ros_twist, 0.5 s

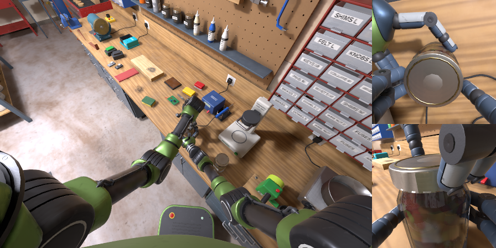R 636 31 66, 99 6 -14, 7 -100 0, 69, tips 0 -42 145, 12 44 146, -12 44 146. L 640 27 127, -4 -3 -100, 86 51 -5, 65, tips 0 41 145, 12 -43 146, -12 -39 147. Camera 105 5 919, 55 4 -84, 8 -100 0

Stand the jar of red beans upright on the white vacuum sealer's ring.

right_twist: {linear: {x: 0.000, y: 0.000, z: 0.000}, angular: {x: 0.00, y: 0.00, z: 0.00}}
right_gripper: {position: 0.054}
right_thumb: {thumb_x: 0.000, thumb_y: 0.000, thumb_z: 0.000}
right_index: {index_x: 0.000, index_y: 0.000, index_z: 0.000}
right_middle: {middle_x: 0.000, middle_y: 0.000, middle_z: 0.000}
left_twist: {linear: {x: 0.001, y: 0.000, z: -0.001}, angular: {x: 0.00, y: 0.00, z: -0.01}}
left_gripper: {position: 0.083}
left_thumb: {thumb_x: 0.000, thumb_y: 0.020, thumb_z: 0.001}
left_index: {index_x: 0.000, index_y: -0.016, index_z: 0.000}
left_middle: {middle_x: 0.000, middle_y: -0.022, middle_z: 0.000}
